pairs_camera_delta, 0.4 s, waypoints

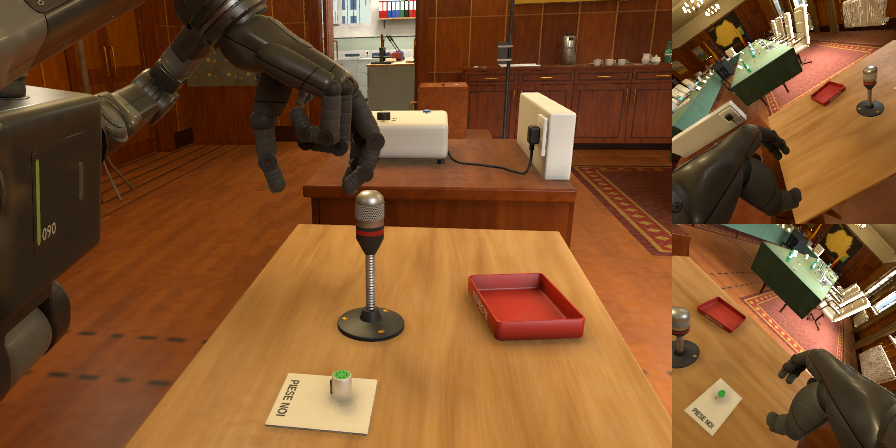R -20 -42 504, 3 95 30, 100 -2 -2, 50, tips 15 15 124, 24 79 125, 6 79 125, -10 40 66, -21 39 60. L -98 -236 1087, 5 99 15, -98 2 19, 50, tips 15 -15 124, 24 -79 125, 7 -80 125, -10 -40 66, -22 -40 60. Base. Camera 1187, -3 -95 -30

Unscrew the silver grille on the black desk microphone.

R: position x=+1 y=+0 z=+0 rotation rx=-0.1 ry=+0.0 rz=+0.1 grip=+1 thumb thumb_x=+0 thumb_y=+0 thumb_z=+0 index index_x=+0 index_y=+0 index_z=+0 middle middle_x=+0 middle_y=+0 middle_z=+0 ring ring_x=-1 ring_y=+0 ring_z=+0 little little_x=+0 little_y=-1 little_z=+0 | L: position x=+62 y=+35 z=-44 rotation rx=-7.4 ry=+24.5 rz=+2.1 grip=+1 thumb thumb_x=+0 thumb_y=+0 thumb_z=+0 index index_x=+0 index_y=+0 index_z=+0 middle middle_x=+0 middle_y=+0 middle_z=+0 ring ring_x=+1 ring_y=+0 ring_z=+0 little little_x=+0 little_y=+0 little_z=+0 | base forward=+0 left=+0 turn_left=+0.0
